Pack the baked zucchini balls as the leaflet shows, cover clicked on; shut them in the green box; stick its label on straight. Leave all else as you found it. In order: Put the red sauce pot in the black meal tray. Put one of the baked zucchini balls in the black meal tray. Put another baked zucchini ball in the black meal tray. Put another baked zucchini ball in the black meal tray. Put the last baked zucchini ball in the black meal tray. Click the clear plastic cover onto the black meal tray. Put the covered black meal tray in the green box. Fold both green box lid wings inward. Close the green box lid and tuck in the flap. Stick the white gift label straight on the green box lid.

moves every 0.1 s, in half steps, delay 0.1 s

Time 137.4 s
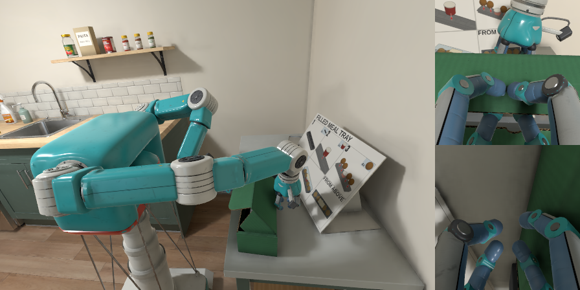C525 R547628394503597524439483578018t500484623i526500626m500516623r485500623e482566347 L508609401597514482497430429001t500509617i512500618m500495623r494500623e481550455

R500462484i501500500
R497438470504502498500i494500499
R487426452508502499500i488500498 L500500500500500502500
R473422439514502498500i487500497
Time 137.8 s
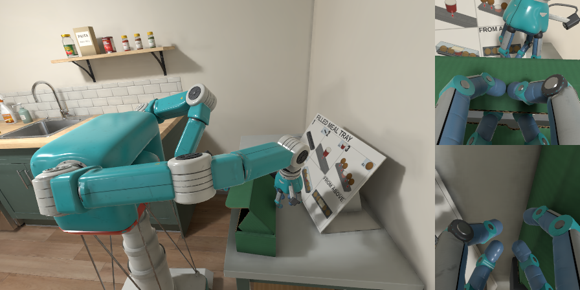C525 R547621390504597525440482578018t500484623i529500626m500516623r485500623e481562343 L507608402597517483499430428001t500509617i512500619m500495623r494500622e480547455

R461426437519502496500
R454442443518502498500
R449458454518504498500
R449480472514502500500
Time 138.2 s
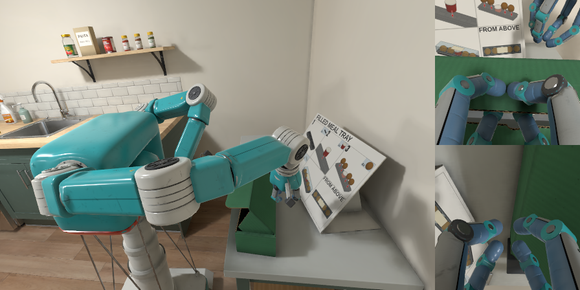C525 R539606377506593536441474576018t500484623i517500623m500516623r485500623e474553320 L507608402597517483500430428001t500509617i512500619m500495623r494500622e480547455

R453502493506500501500
R463514508
R475516507
R483514504
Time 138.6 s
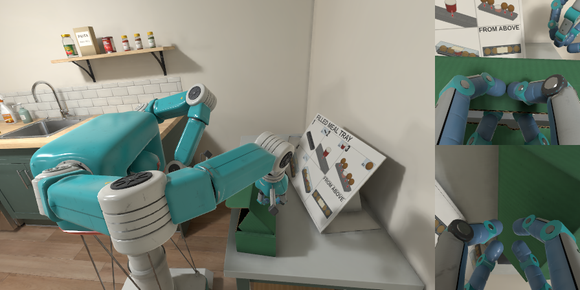C525 R529605375507591542442470575018t500484623i516500623m500516623r485500623e468552309 L507608402597517483499430428001t500509617i512500619m500495623r494500622e480547455

R488510503
R490506501
hold
hold
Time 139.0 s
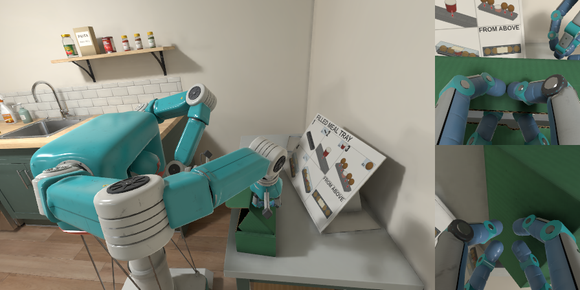C525 R526608375507591541442470575018t500484623i516500623m500516623r485500623e467553307 L507608402597517483500430428001t500509617i512500619m500495623r494500622e480547455

R500498502
Li473500478m500536465r533500468
Lt500492495i485500490m500521485r519500486
L498500500t500501500i499500500m500501500r501500500
L496502500t500502500i501500500m500499500r499500500
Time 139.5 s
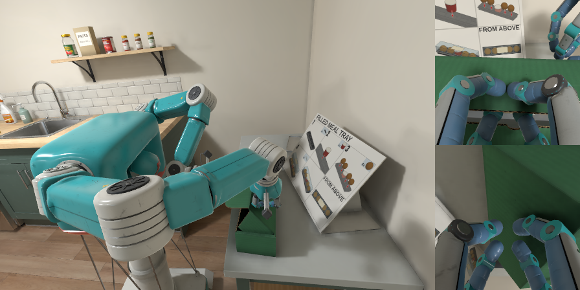C525 R526608375507591541442470575018t500484623i516500623m500516623r485500623e467553307 L507608402597517483500430428001t500509617i512500619m500495623r494500623e480547455

R498500500 L492502501t500503500i503500500m500498499r498500499e504510502
R498504500 L479498504t500504500i504500500m500497499r497500499e506510505
R498504500 L459492507t500511502i510500501m500489499r489500499e502512498
R496502502 L449478508503502512500t500524504i521500503m500475500r476500500e497482506
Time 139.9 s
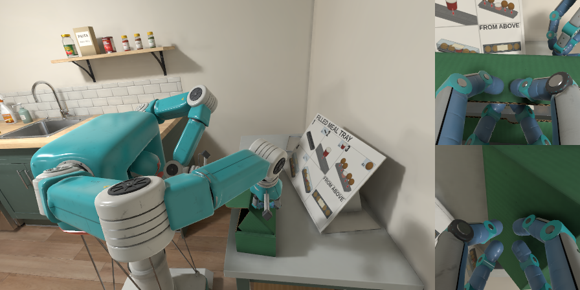C525 R526609375507591541442470575018t500484623i516500623m500516623r485500623e467553307 L503608402597517483500430428009t500514618i515500619m500491623r490500622e481549456

R496504502 L451458511508504535500t500532504i523500503m500473500r475500501e489426529
L467442510512506552500t500520503i517500503r481500501e493406566
R496502502 L487440507513506562500t500504501i507500501e501426597
L516452500513504566500t500494501i501500501e507458597
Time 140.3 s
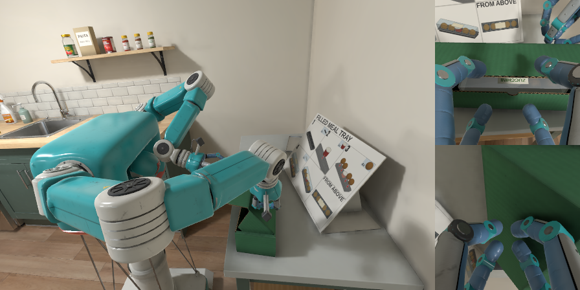C525 R526610375507591541441470575018t500484623i514500622m500516623r485500623e467553307 L495599404587546482517438423064t500543623i537500623m500466623r466500623e480537463

L541470491513502566500i499500500
Ri503500502 L560488485515502566500
Ri504500502 L570506484515500566500
L564516485512500558500
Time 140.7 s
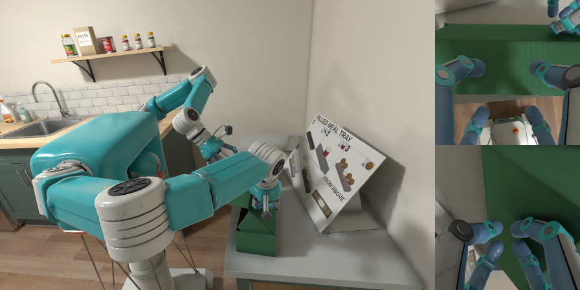C525 R526610375507591541441470575018t500484623i514500623m500516623r485500623e467553307 L504596402553584488542462418060t500536623i537500623m500463623r464500623e482533478

L550526487509502543500
Ri504500501 L535528492507502529500
Ri505500501 L523528496506500521500
L512526497504500515500
